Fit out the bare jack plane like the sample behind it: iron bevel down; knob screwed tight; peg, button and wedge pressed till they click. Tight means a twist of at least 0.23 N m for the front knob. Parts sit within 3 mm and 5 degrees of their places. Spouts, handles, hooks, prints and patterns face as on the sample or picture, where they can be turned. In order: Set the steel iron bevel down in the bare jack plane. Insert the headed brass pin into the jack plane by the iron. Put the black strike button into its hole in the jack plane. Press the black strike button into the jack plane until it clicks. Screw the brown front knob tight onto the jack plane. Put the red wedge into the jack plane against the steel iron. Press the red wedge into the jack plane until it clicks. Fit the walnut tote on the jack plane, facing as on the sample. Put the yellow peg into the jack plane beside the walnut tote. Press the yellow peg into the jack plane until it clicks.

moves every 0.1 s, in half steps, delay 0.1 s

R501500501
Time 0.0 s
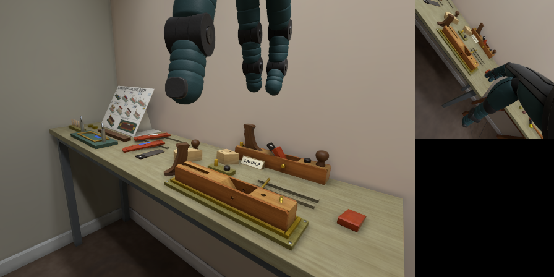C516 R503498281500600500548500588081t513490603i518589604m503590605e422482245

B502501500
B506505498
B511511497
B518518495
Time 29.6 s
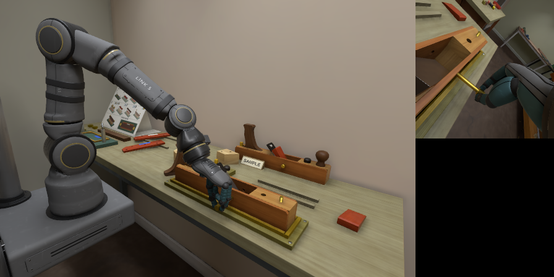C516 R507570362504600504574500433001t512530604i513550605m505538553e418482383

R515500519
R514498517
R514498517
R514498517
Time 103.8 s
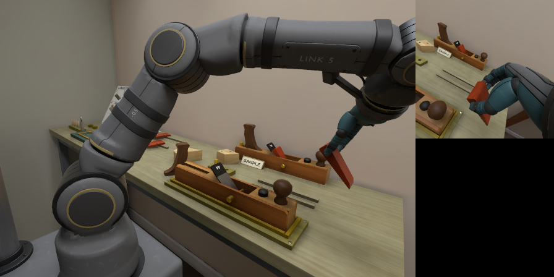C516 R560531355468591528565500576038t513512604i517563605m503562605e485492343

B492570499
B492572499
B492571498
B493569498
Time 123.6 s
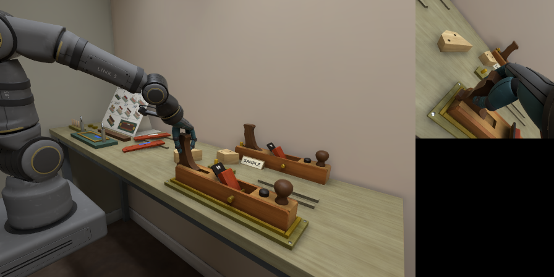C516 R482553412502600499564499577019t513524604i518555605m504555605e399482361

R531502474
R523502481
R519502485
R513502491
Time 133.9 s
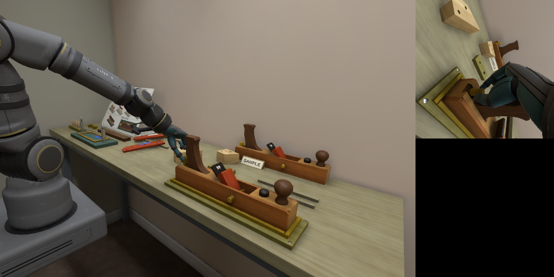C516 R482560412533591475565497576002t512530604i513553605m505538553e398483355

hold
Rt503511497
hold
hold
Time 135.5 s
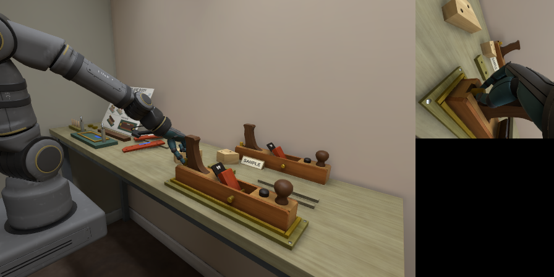C516 R482562412534591475565497576000t511532604i513553605m505538553e398482357

R503504500t504515494i503484494
R503502500t501500500i500499500
R503500500t500499500i500501500
Rt500499500i500501500
R501498499t500499500i500502500
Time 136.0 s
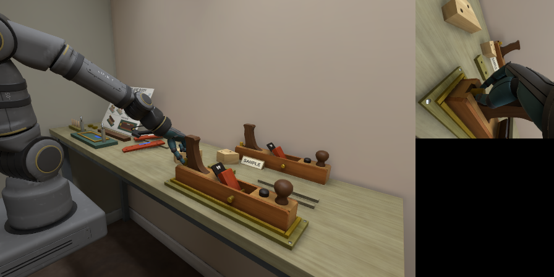C516 R482562412534591475565497576003t511530604i513554605m505538553e398482357

Rt500498500i500502500
R501496501t501491500i500505500m500499503
R501492501i500505500m500499506
R501484501500500503500t501494500i500503500m500499506
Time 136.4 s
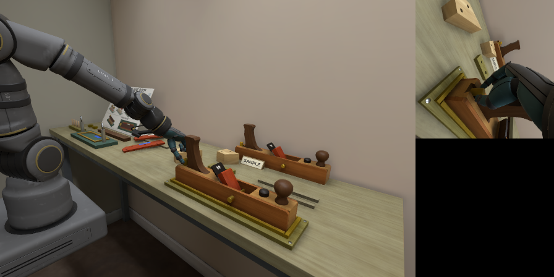C516 R482562411534591475565497576007t511527604i513557605m505537554e398483356

R500476500501500504500i500499500m500500505
R497474497503500506500m500500504
R493476493503500509500
R491484487503500509500
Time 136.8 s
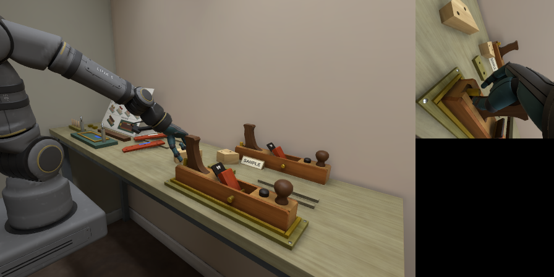C516 R482559411532592476565498576014t512521604i513559605m505536560e398483353

R488492484503500509500i500499500
R489498486
R492504488
R496506496
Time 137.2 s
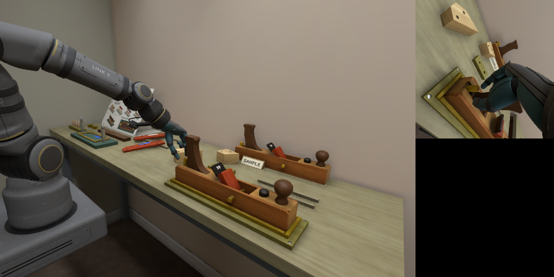C516 R480557409528593477565499576013t512521604i513558605m505536562e398485348

R499508499
R500508500
R500510500
R501512499
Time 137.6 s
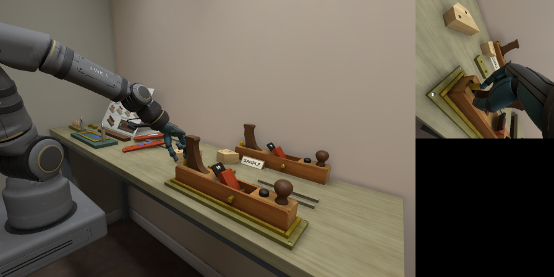C516 R479558408528593477565499576013t512521604i513558605m505536562e398485347

R501514499
R501518499e507498504
R501520499e507498507
R501524499e507498507
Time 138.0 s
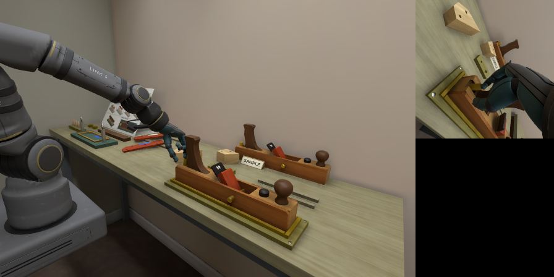C516 R479558408529593478565498576013t512521604i512557605m506536562e397485348

R500526497e504498513
Ri500502502
Ri500503502
Ri500504502
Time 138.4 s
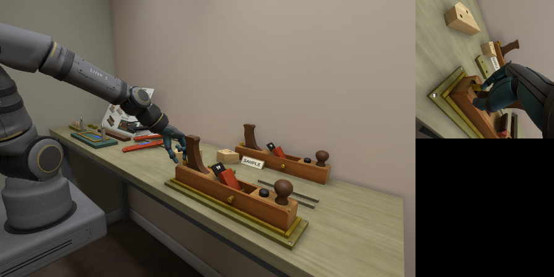C516 R479559409529593478565498576012t512521604i513555604m506536562e398485348

hold
Ri501505502
Ri501506502
R503512497
R503500497i501507501
R499488501
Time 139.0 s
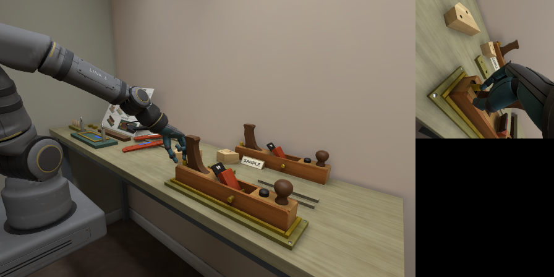C516 R479559409529593478565497576012t512521604i513555605m506536562e398485348

R491478511i501507501
R481468521t501495500i500509500
R474460525499500501500t500489500i499509499
R468452530t500484500i499511499
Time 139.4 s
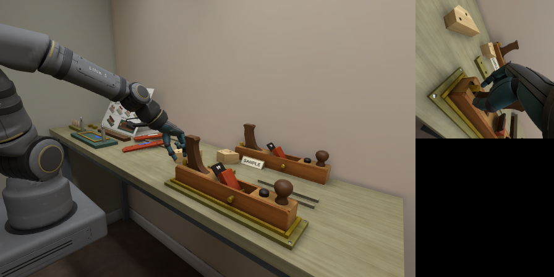C516 R477557410528593477565499576016t512521604i514563606m505536562e397486346

R462440536t500485500i499510499
R461438537
R465446533i500503500
R475462523
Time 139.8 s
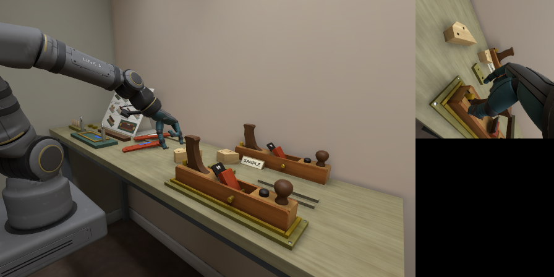C516 R471548415528593477565500576038t512504604i513575605m505536562e397487343

hold
hold
hold
R501500501
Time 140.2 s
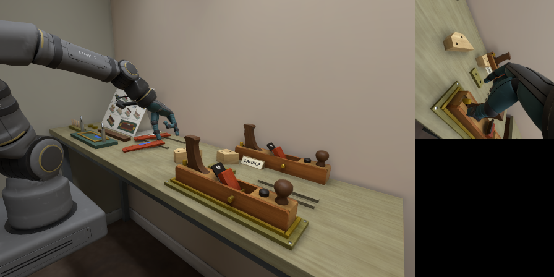C516 R468543417528593477565500576041t512503604i513576605m505536562e396487343

hold
hold
hold
hold
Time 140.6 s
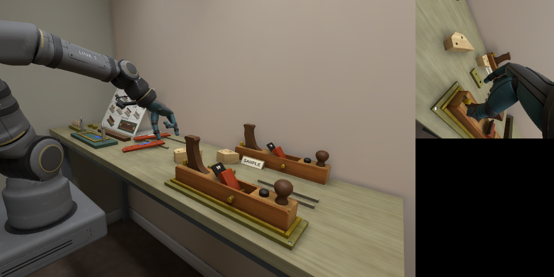C516 R468543418528593477565500576041t512503604i513576605m505536562e396487343

R501502501
hold
hold
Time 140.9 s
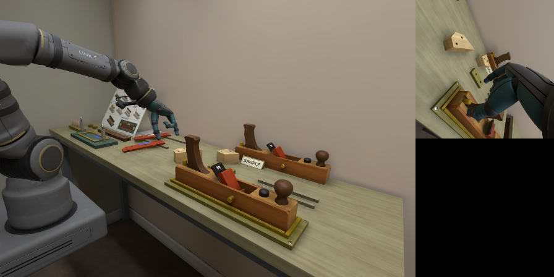C516 R468543418528593477565500576041t512503604i513576605m505536562e396487343

hold
hold
hold
hold
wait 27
done
